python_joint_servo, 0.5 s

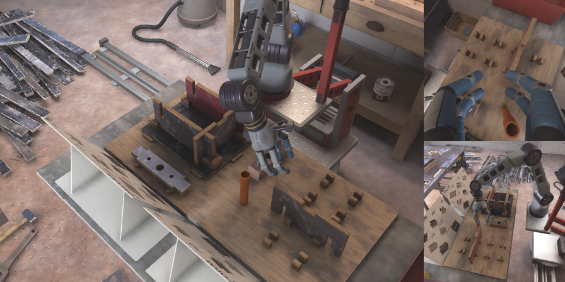R joints -28 23 97 34 64 -16, 713 367 1079, -24 45 -86, 89 46 -1, 39, tips 18 -28 147, 18 28 146, -18 28 147, -18 -28 147. Torso joints 399. Camera 1382 783 1984, -48 -49 -73, -70 71 -2
arm.servo_j([-0.482, 0.409, 1.695, 0.596, 1.121, -0.278])
arm.gripper.move(0.039)
arm.move_thumb(0.018, -0.028, 0.147)
arm.move_index(0.018, 0.028, 0.146)
arm.move_middle(-0.018, 0.028, 0.147)
arm.move_ring(-0.018, -0.028, 0.147)
torso.move(0.399)

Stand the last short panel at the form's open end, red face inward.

arm.servo_j([-0.685, 0.508, 1.565, 0.472, 0.856, 0.368])
arm.move_middle(-0.018, 0.027, 0.146)
